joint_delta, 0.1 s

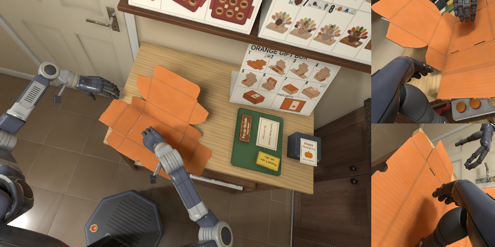R joints 35 51 -80 102 52 -62 -36, 476 4 957, 42 -3 -91, 5 100 0, 92, tips 16 -7 125, 21 100 126, 4 100 125, -12 101 122, -28 100 104. L joints 65 62 -71 64 109 -75 -76, 539 315 967, 14 -27 -95, -43 85 -31, 96, tips 15 12 123, 21 -104 125, 4 -106 126, -12 -107 122, -28 -101 104. Torso joints 633. Base. Camera 269 -149 1876, 35 9 -93, 47 -88 9

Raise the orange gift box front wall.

R473529536432596473471491t499504500i500495500m500495500r500495500l500496502 L578466467639442556606485t500489501i500511500m500512499r500512500l500510505 B500500500
